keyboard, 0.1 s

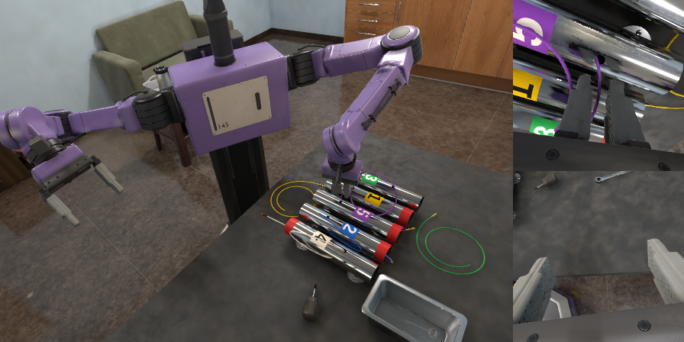R -394 428 444, 57 71 -42, -59 0 -81, 94. L 161 653 634, 9 98 17, -87 0 49, 18. Base. Camera 737, -9 65 75, 99 13 0

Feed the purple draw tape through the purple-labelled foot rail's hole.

L> a1 r4 s1
